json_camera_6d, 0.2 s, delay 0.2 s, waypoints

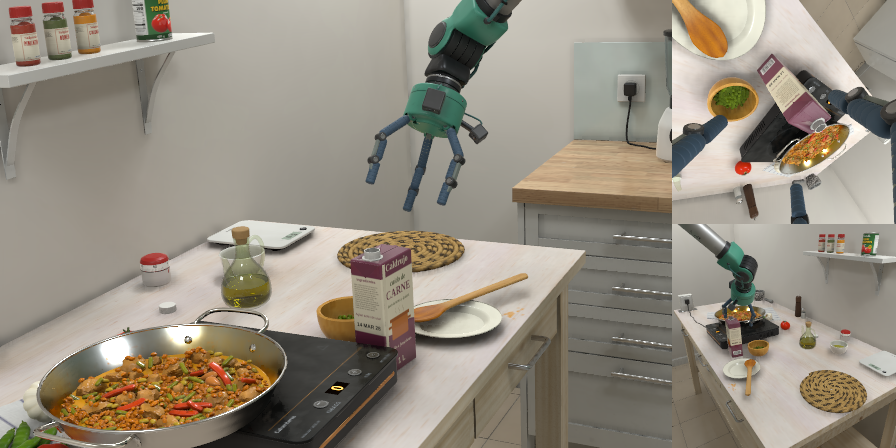R 118 -41 1667, -32 93 -21, 77 13 -63, 128. Camera 700, -7 -96 -28
{"arm": {"position": [0.118, -0.041, 1.667], "rotation": [0.553, 0.358, 0.752, 0.770, 0.126, -0.626], "gripper": 0.128}}

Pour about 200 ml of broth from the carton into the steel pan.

{"arm": {"position": [0.110, 0.006, 1.657], "rotation": [0.484, 0.468, 0.740, 0.796, 0.117, -0.594], "gripper": 0.128}}
